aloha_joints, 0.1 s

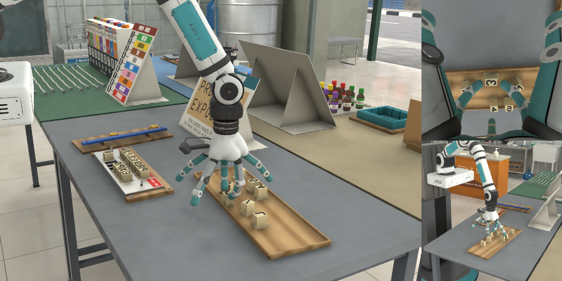R joints 14 50 100 0 30 -48, 575 -128 47, 0 0 -100, 83 56 0, 158, tips 0 -119 127, 112 -36 129, 15 21 147, -69 95 130, -25 -8 147. Torso joints 766. Base. Camera 197 -1053 530, 33 88 -34, 94 -34 0
[0.243, 0.870, 1.753, -0.005, 0.519, -0.833, 1.00, 0.000, -0.119, 0.127, 0.112, -0.036, 0.129, 0.015, 0.021, 0.147, -0.069, 0.095, 0.130, -0.025, -0.008, 0.147, 0.766, 0.000, 0.000, 0.000]

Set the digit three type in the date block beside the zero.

[0.243, 0.885, 1.749, -0.005, 0.506, -0.833, 1.00, 0.000, -0.119, 0.126, 0.112, -0.036, 0.130, 0.015, 0.021, 0.147, -0.068, 0.094, 0.130, -0.025, -0.008, 0.147, 0.766, 0.000, 0.000, 0.000]
